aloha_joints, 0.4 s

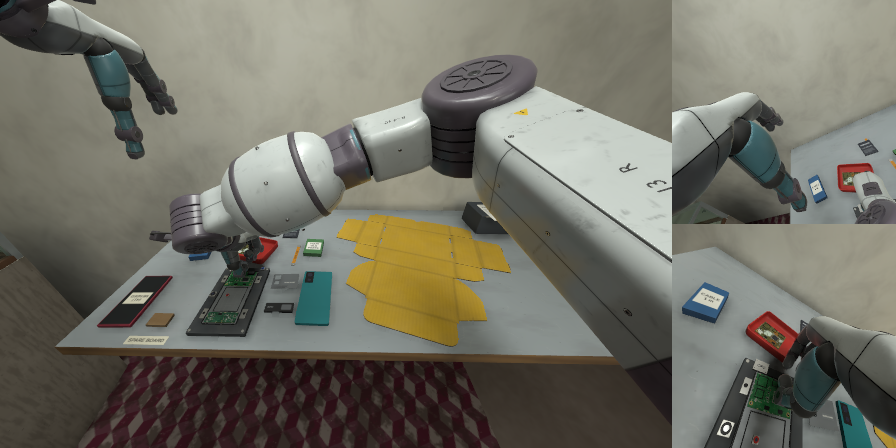R joints 143 7 -113 99 65 -81 115, 754 157 829, 6 -2 -100, 96 -29 6, 3, tips 24 41 133, 27 75 136, 9 54 93. L joints 117 50 -38 119 54 -101 46, 732 247 1190, 35 2 -94, -94 0 -35, 119, tips 22 14 152, 30 -130 154, 6 -130 154. Torso joints 275. Base. Camera 268 -12 1246, 84 -12 -52, -14 -99 0
[2.047, 0.877, -0.668, 2.082, 0.942, -1.764, 0.806, 1.00, 0.022, 0.014, 0.152, 0.030, -0.130, 0.154, 0.006, -0.130, 0.154, 2.501, 0.114, -1.977, 1.731, 1.127, -1.408, 1.999, 0.02, 0.024, 0.041, 0.133, 0.027, 0.075, 0.136, 0.009, 0.054, 0.093, 0.275, 0.000, 0.000, 0.000]

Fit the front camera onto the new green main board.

[2.041, 0.878, -0.670, 2.083, 0.940, -1.760, 0.806, 1.00, 0.022, 0.014, 0.152, 0.030, -0.130, 0.154, 0.006, -0.130, 0.154, 2.530, 0.167, -1.981, 1.819, 1.121, -1.404, 2.006, 0.02, 0.024, 0.041, 0.133, 0.027, 0.075, 0.136, 0.008, 0.054, 0.093, 0.277, 0.000, 0.000, 0.000]
